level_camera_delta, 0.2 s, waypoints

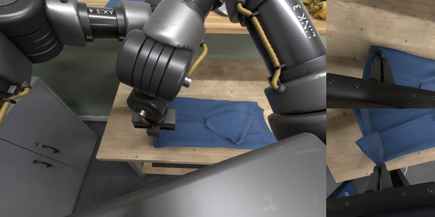R -21 399 198, 1 99 14, 100 0 -7, 5. L -6 401 411, 2 94 34, 100 0 -7, 4. Base. Head -17 54. Camera 687, 0 81 58, 100 0 0

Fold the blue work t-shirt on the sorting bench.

R494500499500498500495 L490500499500497500498 B500500488
